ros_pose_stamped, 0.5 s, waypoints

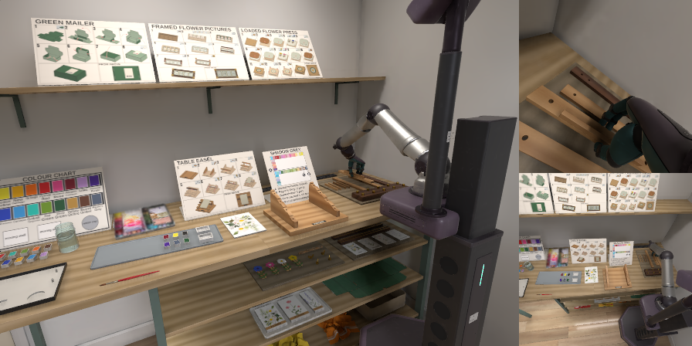R 677 -195 66, 0 0 -100, -1 -100 0, 26, tips 15 26 124, 23 66 125, 6 67 125, -10 41 58, -21 40 53. Base. Camera -626 992 580, 88 -38 -27, -40 -91 -4
pose: {position: {x: 0.6775, y: -0.1951, z: 0.0656}, orientation: {x: -1.000, y: 0.004, z: 0.000, w: 0.001}}
gripper: {position: 0.0256}
thumb: {thumb_x: 0.0149, thumb_y: 0.0261, thumb_z: 0.1240}
index: {index_x: 0.0234, index_y: 0.0664, index_z: 0.1254}
middle: {middle_x: 0.0061, middle_y: 0.0669, middle_z: 0.1249}
ring: {ring_x: -0.0096, ring_y: 0.0408, ring_z: 0.0582}
little: {little_x: -0.0214, little_y: 0.0404, little_z: 0.0530}
base: {forward: 0.0000, left: 0.0000, turn_left: 0.000}

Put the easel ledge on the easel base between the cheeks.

pose: {position: {x: 0.6571, y: -0.1665, z: 0.1082}, orientation: {x: -0.999, y: -0.041, z: -0.001, w: -0.016}}
gripper: {position: 0.0108}
thumb: {thumb_x: 0.0159, thumb_y: 0.0370, thumb_z: 0.1214}
index: {index_x: 0.0227, index_y: 0.0602, index_z: 0.1236}
middle: {middle_x: 0.0060, middle_y: 0.0620, middle_z: 0.1232}
ring: {ring_x: -0.0101, ring_y: 0.0417, ring_z: 0.0565}
little: {little_x: -0.0214, little_y: 0.0416, little_z: 0.0508}
base: {forward: 0.0000, left: 0.0001, turn_left: 0.000}
